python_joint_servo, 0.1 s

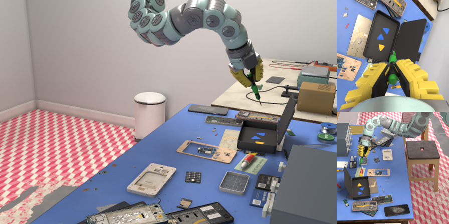R joints 10 8 21 25 74 -34 57, 623 -25 221, 27 47 -84, 69 51 51, 6. Torso joints 723. Camera 824 -1044 472, -38 86 -33, 91 41 3
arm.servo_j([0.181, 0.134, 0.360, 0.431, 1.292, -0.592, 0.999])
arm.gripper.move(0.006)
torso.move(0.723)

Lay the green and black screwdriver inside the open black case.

arm.servo_j([0.105, 0.163, 0.328, 0.393, 1.259, -0.608, 1.288])
arm.gripper.move(0.000)
